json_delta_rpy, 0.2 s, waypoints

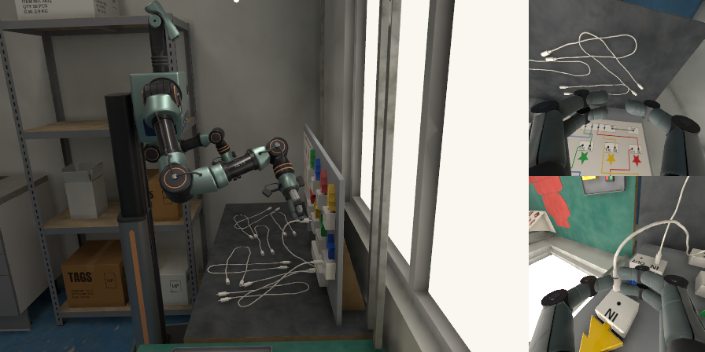R 478 -547 307, 20 -60 -77, 13 80 -59, 5, tips 0 -13 130, 12 8 131, -12 11 131. L 334 261 220, 38 0 -93, 0 100 0, 21, tips 0 20 129, 12 -19 131, -12 -19 131. Base. Camera 254 -1572 740, 11 96 -27, 99 -12 -3

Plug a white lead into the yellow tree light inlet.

{"right": {"position": {"x": 14.3, "y": -0.7, "z": 1.8}, "rotation": {"roll": 0.3, "pitch": 0.4, "yaw": 0.0}, "grip": 0.00, "thumb": {"thumb_x": 0.0, "thumb_y": 14.9, "thumb_z": -10.2}, "index": {"index_x": 0.0, "index_y": -10.5, "index_z": -6.5}, "middle": {"middle_x": 0.0, "middle_y": -12.6, "middle_z": -7.5}}, "left": {"position": {"x": -0.4, "y": 0.0, "z": 0.1}, "thumb": {"thumb_x": 0.0, "thumb_y": -0.1, "thumb_z": -0.4}, "index": {"index_x": 0.0, "index_y": -0.7, "index_z": 0.0}, "middle": {"middle_x": 0.0, "middle_y": -0.7, "middle_z": 0.0}}, "base": {"forward": 0.0, "left": 0.1, "turn_left": 0.0}}
